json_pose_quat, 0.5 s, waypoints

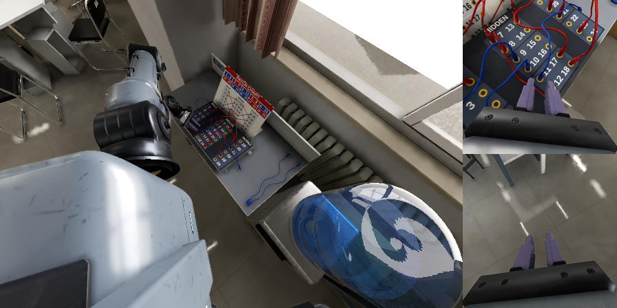R -278 33 821, -51 5 -86, -1 100 7, 24. L 104 603 902, 48 -37 -80, -61 -79 0, 24. Base. Head 74 69. Camera 175 54 1744, 10 35 -93, 96 -27 0
{"right": {"position": [-0.278, 0.033, 0.821], "rotation": [0.266, 0.016, -0.963, -0.031], "gripper": 0.024}, "left": {"position": [0.104, 0.603, 0.902], "rotation": [0.102, 0.897, -0.306, 0.303], "gripper": 0.024}, "base": [0.000, 0.000, 0.000], "head": [1.293, 1.199]}

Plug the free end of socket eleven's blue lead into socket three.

{"right": {"position": [-0.278, 0.033, 0.820]}, "left": {"position": [0.091, 0.605, 1.022], "rotation": [0.087, 0.937, -0.249, 0.228]}}
